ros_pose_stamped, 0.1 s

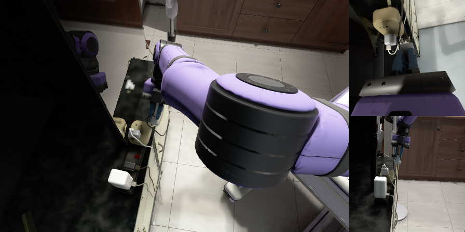R 579 -608 161, 53 34 -78, -62 78 -8, 11. Camera 725 -328 761, -28 -35 -89, -80 60 2
pose: {position: {x: 0.5792, y: -0.6084, z: 0.1611}, orientation: {x: -0.324, y: 0.886, z: 0.074, w: 0.324}}
gripper: {position: 0.0112}

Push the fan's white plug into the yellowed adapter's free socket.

pose: {position: {x: 0.5740, y: -0.6028, z: 0.1616}, orientation: {x: -0.325, y: 0.885, z: 0.076, w: 0.324}}
gripper: {position: 0.0000}
